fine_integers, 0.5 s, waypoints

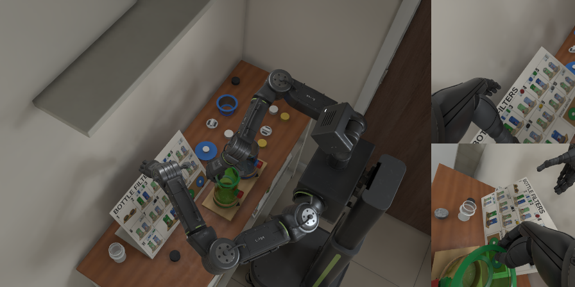R 419 164 210, -3 -10 -99, 71 70 -9, 0, tips 13 32 104, 20 43 105, 6 44 105, -8 36 47, -18 35 42. L 564 319 332, 0 0 -100, -96 29 0, 81, tips 13 19 99, 18 -98 99, 3 -98 101, -11 -98 98, -23 -94 81. Base. Camera 21 826 1704, 28 -45 -85, -85 -53 0
41864,16394,21041,12016,28897,-1641,0,1318,3216,10432,2012,4316,10535,590,4365,10474,-845,3601,4721,-1830,3503,4243,56358,31878,33184,-18706,25238,-26,8060,1267,1905,9886,1791,-9754,9939,312,-9839,10053,-1075,-9820,9764,-2320,-9376,8147,0,0,0

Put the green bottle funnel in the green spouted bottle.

41893,16458,20889,12032,28899,-1639,1153,1291,2428,10452,2021,5135,10535,603,5203,10474,-845,3501,4821,-1830,3503,4343,56439,31880,33190,-18894,25083,-30,8060,1262,1895,9909,1788,-9835,9867,317,-9807,10058,-1071,-9745,9813,-2336,-9666,7958,33,-42,4
